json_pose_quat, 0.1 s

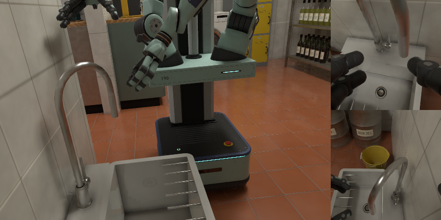R 348 -437 949, 83 -4 -56, -5 -100 0, 152, tips 0 -92 177, 15 90 178, -15 90 178. L 397 -310 717, 28 -65 -70, -95 -28 -12, 60, tips 0 42 177, 15 -40 178, -15 -40 178. Camera 1259 -252 957, -92 5 -39, 9 99 -8
{"right": {"position": [0.348, -0.437, 0.949], "rotation": [0.009, 0.882, -0.023, 0.470], "gripper": 0.152, "thumb": [0.000, -0.092, 0.177], "index": [0.015, 0.090, 0.178], "middle": [-0.015, 0.090, 0.178]}, "left": {"position": [0.397, -0.310, 0.717], "rotation": [0.184, 0.726, -0.570, 0.337], "gripper": 0.060, "thumb": [0.000, 0.042, 0.177], "index": [0.015, -0.040, 0.178], "middle": [-0.015, -0.040, 0.178]}}

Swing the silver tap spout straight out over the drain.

{"left": {"position": [0.384, -0.340, 0.696], "rotation": [0.215, 0.739, -0.538, 0.345], "index": [0.015, -0.041, 0.178], "middle": [-0.015, -0.041, 0.178]}}
